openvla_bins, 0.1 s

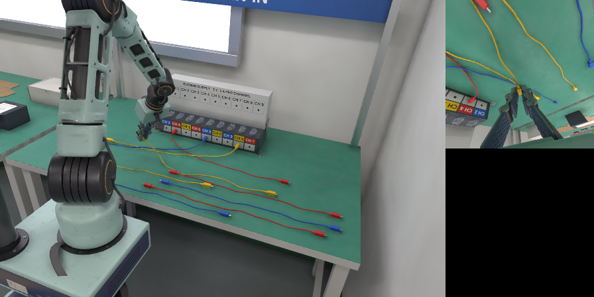R -291 -49 1211, -39 54 75, -74 30 -60, 11. Base. Camera 674, 6 -86 -50

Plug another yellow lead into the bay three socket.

135 124 132 127 141 136 0 128 128 128
